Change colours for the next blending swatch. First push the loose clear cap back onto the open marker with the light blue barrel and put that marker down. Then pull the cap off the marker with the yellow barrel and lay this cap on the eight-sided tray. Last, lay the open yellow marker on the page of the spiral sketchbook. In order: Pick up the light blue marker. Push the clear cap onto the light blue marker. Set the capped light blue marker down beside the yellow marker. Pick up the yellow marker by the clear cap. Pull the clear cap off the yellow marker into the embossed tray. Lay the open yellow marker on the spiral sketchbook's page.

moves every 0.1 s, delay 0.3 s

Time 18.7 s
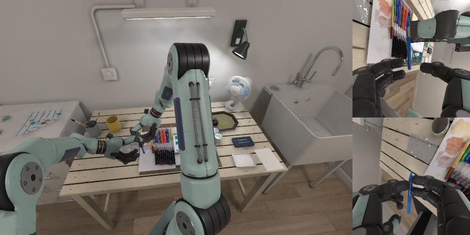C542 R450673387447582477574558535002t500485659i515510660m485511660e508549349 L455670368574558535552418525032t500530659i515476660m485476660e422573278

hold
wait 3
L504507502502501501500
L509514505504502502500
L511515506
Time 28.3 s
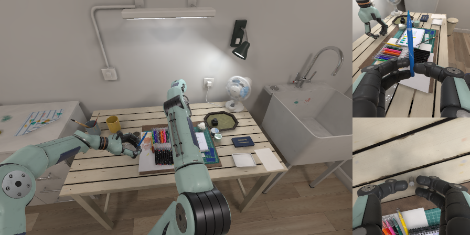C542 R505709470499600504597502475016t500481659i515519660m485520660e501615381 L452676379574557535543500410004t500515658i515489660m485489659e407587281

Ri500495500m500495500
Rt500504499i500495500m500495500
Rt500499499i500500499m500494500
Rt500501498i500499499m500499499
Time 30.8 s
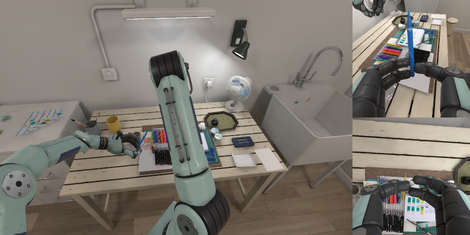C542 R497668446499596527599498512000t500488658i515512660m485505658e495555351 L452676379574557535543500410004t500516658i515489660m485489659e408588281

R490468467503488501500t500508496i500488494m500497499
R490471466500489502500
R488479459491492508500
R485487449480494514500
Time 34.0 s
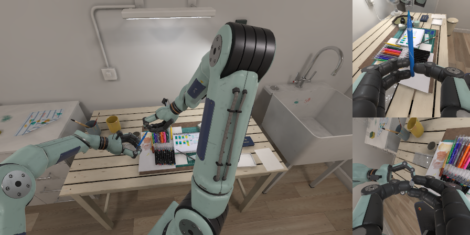C542 R467649385430571504568565535000t500488659i515512661m485501657e530534323 L451676379574557535543500410004t500516658i515489660m485489659e407587281

R495507498
R495508498i500489493
R495508497
R495508497
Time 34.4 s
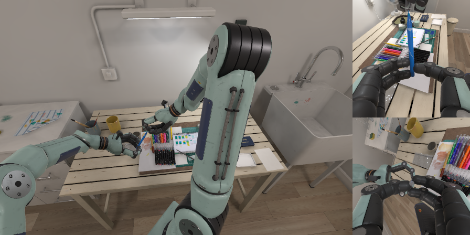C542 R466651384430571505568565534000t500488659i515512661m485502657e529534325 L452676379574557535543500410004t500516658i515489660m485489659e407587281

R495507497
R495507498
R495506498t500506497i500489493m500500499
R495507497t500508497i500488493m500499499
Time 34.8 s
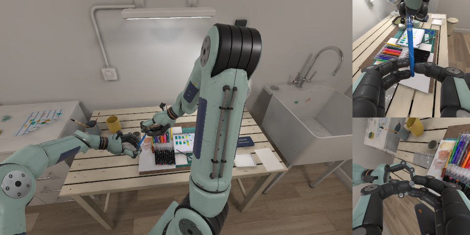C542 R464655383430571505568565534000t500488659i515512661m485503657e526535327 L452676379574557535543500410004t500516658i515489660m485489659e407587281

R495507497t500509496i500487492m500497498
R494508496t500510495i500485492m500496498
R493509496t500512494i500484491m500496497
R494510496t500512494i500483491m500495497
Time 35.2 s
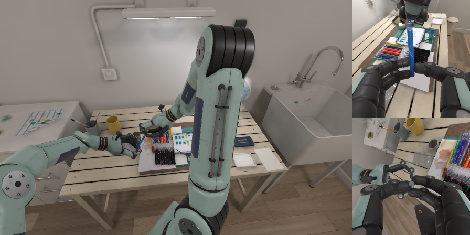C542 R462657383430571505568565534000t500488658i515511660m485503657e524535328 L451677379574558535543500410004t500516658i515489660m485489659e407588281

R494510495
Rt500514492i500486494m500496498 Lt500485491i500513493
hold
hold
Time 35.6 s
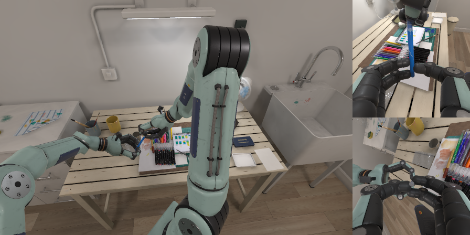C542 R461658382430571505568565534000t500489657i515511658m485501655e522536330 L450678379573558535543500410004t500516658i515489660m485489659e407588281

Rt500509495i500493498m500495498
hold
R500499500m500494498
R504494501t500510495i500493497
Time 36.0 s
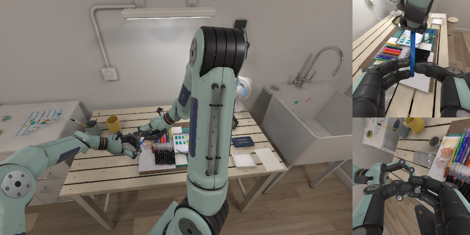C542 R460660382430571505568565534000t500495654i515503655m485501655e521536330 L451677379574558535543500410004t500516659i515491660m485489659e407588281

R507490502m500493498
R508488503t500509495
R507490503t500510494i500492496
R505495502t500511493i500491495m500492496
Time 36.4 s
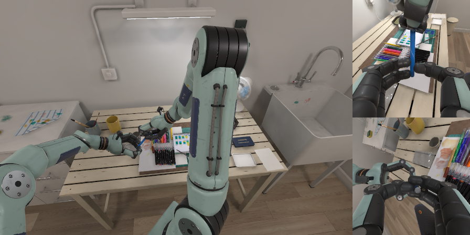C542 R461659382430571505568565534000t500495655i515502657m485502656e522536330 L452676379574557535543500410004t500516659i515491660m485489659e407587281

R502498501i500492495
Rt500507496i500494497m500494498
Rt500506497i500495498m500495499
Rt500505497i500496498m500496499
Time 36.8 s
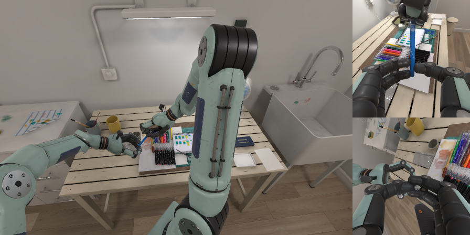C542 R463656383430571505568565534000t500495656i515502658m485502657e525535328 L452676379574558535543500410004t500516659i515491660m485489659e408587281

R503497500t500504498m500497499
R505493502t500497502i500504501m500505502
R508490503
R510488503
R510488503t500501499i500500499m500501500
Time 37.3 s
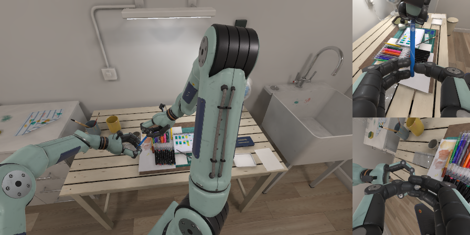C542 R464655383430571505568565534000t500494657i515503659m485502658e525535327 L452676379574558535543500410004t500516659i515491660m485489659e408587281

R509489503t500504498i500497498m500498499
R505494502t500505497i500496498m500496498
Rt500506497i500495498m500495498
Rt500504497i500497498m500497498
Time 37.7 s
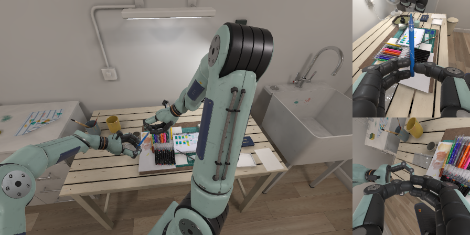C542 R468650384430571505568565534000t500493658i515506660m485506660e530534324 L451676379574557535543500410004t500516659i515490660m485489659e407587281

Rt500503498i500498499m500498499
Rt500502499
Rt500503499
Rt500502499
Rt500500499i500499500m500499500
Rt500499500i500501500m500501500
Rt500498500m500502500
Rt500499500m500501500
Rt500500499
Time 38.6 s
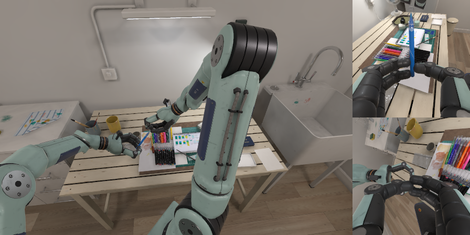C542 R469649385430571505568565534000t500493658i515506660m485506660e531534323 L452676379574557535543500410004t500516659i515490660m485489659e407587281

Rt500501500i500499500m500499500
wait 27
R500500500498498498500t500499500i500502500m500501500 L506499489490491495500
R500501501496496496500t500492501i500508501m500508501 L512497479480481490500t500484490i500511494
R499501501495495495500t500485501i500512500m500515501 L517494475475477488500
R499501502495495495500t500483501i500516500m500517500 L518493476475476488500
R499501502495495495500 L520490479475476488500
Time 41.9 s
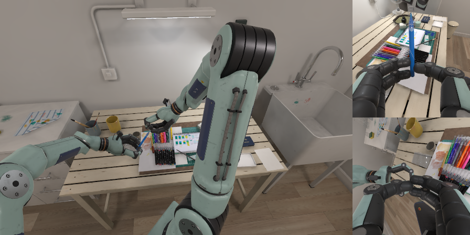C542 R469649385431572502569564534000t500492658i515506660m485506660e531534323 L453676376573557536551489414004t500516659i515490660m485489659e408586280

R500501501495496495500i500508500 L521487482474476488500
R499501501495496495500t500498499 L522484485474477487500
R499501502495495495500 L523482488475477487500
R499502502495495495500 L523480493475477488500
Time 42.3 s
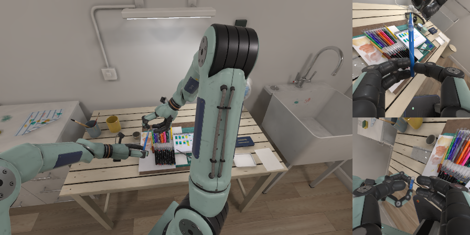C542 R468650385437577492571562535025t500475659i515522660m485523660e525535327 L461673367570559541570453447004t500516659i515490660m485489659e413572275

R500502501495495495500 L522479496474477488500e540478492
R500501501495495495500 L522478500475477488500
R499501501495496496500 L519479503477479489500
R499501501497497497500 L511486502486486493500
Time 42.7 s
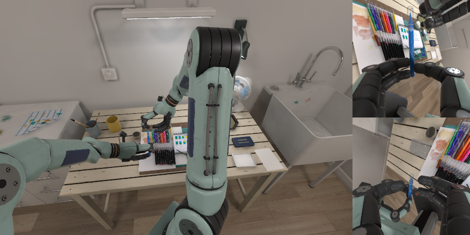C542 R468651386443580482573559535028t500474658i515524660m485524660e519536331 L470665363567562542570429494004t500516659i515490660m485489659e425561271

hold
L500500500
L500500500500501500500
hold
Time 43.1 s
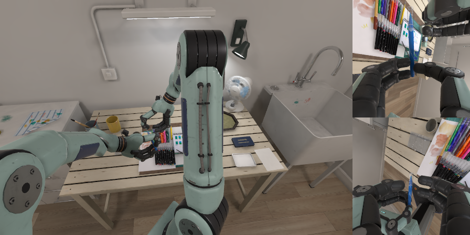C542 R468651386449582475574557536028t500474658i515524660m485524660e513538334 L476658363564564541557424530004t500516659i515490660m485489659e438555268

hold
hold
L500500500
hold
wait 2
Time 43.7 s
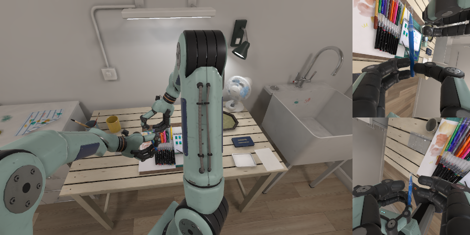C542 R468651386449582475574557536028t500474658i515524660m485524660e513538334 L476658363565565541557424530004t500516659i515490660m485489659e438555268

R495507498500501500500
R491514497
R490515496
R493511497
R496505498
hold
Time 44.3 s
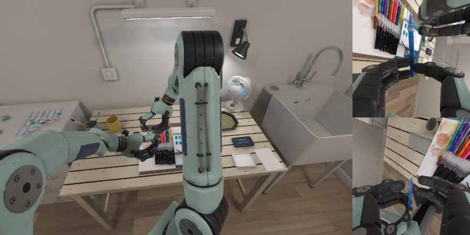C542 R467654385448582475574557535028t500474658i515524660m485524660e511539335 L476658363565565541557424530004t500516659i515490660m485489659e438555268

hold
R500500499
hold
Rt500505500i500497500m500497500
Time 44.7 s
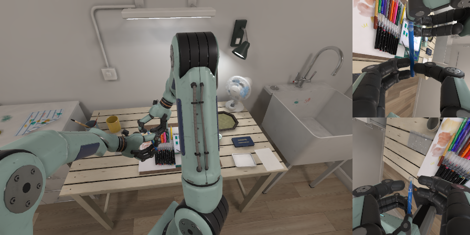C542 R465657385448582475574557535028t500474658i515524660m485524660e510540336 L476658363565565541557424530004t500516659i515490660m485489659e438555268

Rt500506500i500495500m500495500
hold
Rt500504500i500495500m500495500
Ri500495500m500495500
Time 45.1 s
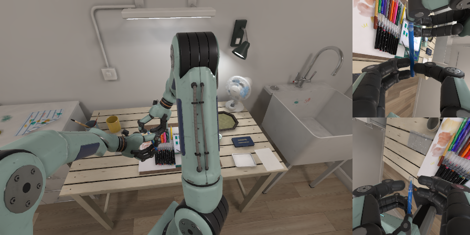C542 R465657384448582476574557535025t500476658i515523660m485523660e510540336 L476658363565565541557424530004t500516659i515490660m485489659e438555268

Rt500502500i500495500m500495500
Rt500503500i500495500m500495500
Rt500503500i500495500m500495500
Rt500504500i500495500m500495500
